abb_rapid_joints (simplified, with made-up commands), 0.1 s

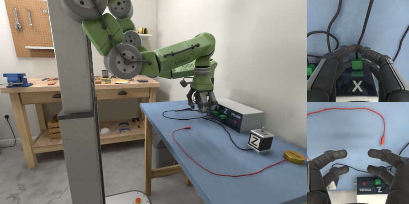R joints -9 -54 74 87 134 128 53, 354 -155 135, 8 1 -100, -1 100 1, 37, tips 18 -27 131, 18 26 131, -18 26 131, -18 -26 131. L joints -16 18 9 74 136 126 61, 527 66 52, -1 0 -100, 1 100 0, 0, tips 19 1 145, 18 -7 147, -18 -17 145, -18 15 145. Torso joints 841. Base. Camera -14 -683 350, 28 92 -29, 96 -29 2
T_ROB_R: MoveAbsJ [-8.7,-54.2,73.7,87.3,134.3,128.2,52.6], v10, fine, tool0;
T_ROB_R: g_MoveTo 36.7;
T_ROB_R: Set_thumb [18.2,-26.6,130.9];
T_ROB_R: Set_index [18.4,26.1,130.7];
T_ROB_R: Set_middle [-18.4,26.3,130.5];
T_ROB_R: Set_ring [-18.4,-26.2,130.8];
T_ROB_L: MoveAbsJ [-16.4,18.0,8.6,73.9,135.9,125.6,61.5], v10, fine, tool0;
T_ROB_L: g_MoveTo 0.0;
T_ROB_L: Set_thumb [18.9,1.2,145.4];
T_ROB_L: Set_index [18.4,-7.5,146.9];
T_ROB_L: Set_middle [-18.4,-17.1,145.4];
T_ROB_L: Set_ring [-18.4,15.2,145.2];
Set_torso [841.3];
Set_base [0.0,0.0,0.0];

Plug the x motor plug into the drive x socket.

T_ROB_R: MoveAbsJ [-8.7,-54.2,73.7,87.4,134.3,128.2,52.6], v10, fine, tool0;
T_ROB_R: g_MoveTo 37.4;
T_ROB_R: Set_thumb [18.2,-26.6,130.5];
T_ROB_R: Set_index [18.4,26.4,130.8];
T_ROB_R: Set_middle [-18.4,26.7,130.9];
T_ROB_R: Set_ring [-18.4,-26.5,130.9];
T_ROB_L: MoveAbsJ [-15.9,20.3,7.8,71.5,136.7,124.2,60.9], v100, fine, tool0;
T_ROB_L: Set_thumb [18.5,-41.1,105.1];
T_ROB_L: Set_index [18.4,49.0,83.8];
T_ROB_L: Set_middle [-18.4,39.9,92.4];
T_ROB_L: Set_ring [-18.4,-39.7,93.2];
Set_base [0.1,0.0,0.0];
